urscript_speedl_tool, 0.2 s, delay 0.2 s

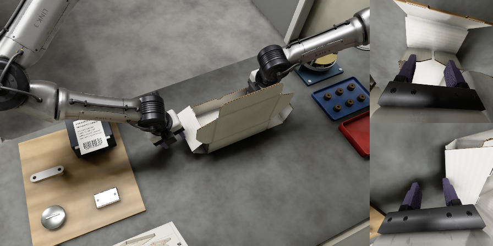R -20 814 449, 29 95 14, 86 -32 39, 48. L 251 795 574, 0 100 0, 42 0 -91, 63. Base. Camera 866, 2 85 52, 100 -2 0

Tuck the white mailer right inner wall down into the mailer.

speedl(in_tool([0.001, 0.056, 0.021, -0.48, -0.02, -0.01]), a=5) # right
rq_move(120) # right
speedl(in_tool([0.000, 0.000, 0.000, 0.00, 0.00, 0.00]), a=5) # left
rq_move(75) # left
set_base([0.000, 0.000, 0.00])
